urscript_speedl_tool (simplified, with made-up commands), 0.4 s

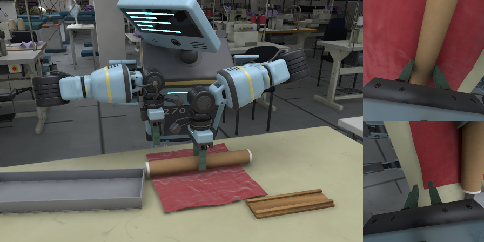R -90 449 945, 1 100 1, 24 1 -97, 25. L 55 482 847, 0 100 0, -25 0 97, 46. Base. Camera 509, 0 37 93, 100 0 0

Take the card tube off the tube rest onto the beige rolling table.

right: speedl(in_tool([0.000, 0.000, 0.000, 0.00, 0.00, 0.00]), a=5)
right: rq_move(196)
left: speedl(in_tool([0.001, 0.000, 0.000, 0.01, 0.02, 0.00]), a=5)
left: rq_move(117)
set_base([0.000, 0.000, 0.000])
